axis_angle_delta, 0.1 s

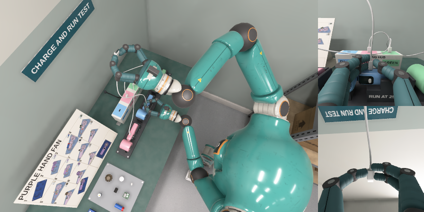R 625 -30 606, 95 0 31, -1 100 0, 8, tips 0 -15 129, 12 8 130, -12 12 130. L 588 -96 109, 100 2 4, 2 -100 -4, 5, tips 0 12 145, 12 -9 146, -12 -11 146. Base. Camera 381 189 1012, 15 -31 -94, -90 -44 1

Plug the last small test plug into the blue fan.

right position: 0.0 0.0 0.0; gripper: 0.0; thumb: 0.0 0.9 -0.5; index: 0.0 -0.6 -0.3; middle: 0.0 -0.8 -0.4
left position: -0.1 0.1 -0.2; rotation: -0.41 0.91 0.10 0.3; gripper: 2.9; thumb: 0.0 1.3 0.1; index: 0.0 -1.4 0.1; middle: 0.0 -1.2 0.0
base: 0.0 0.0 0.0
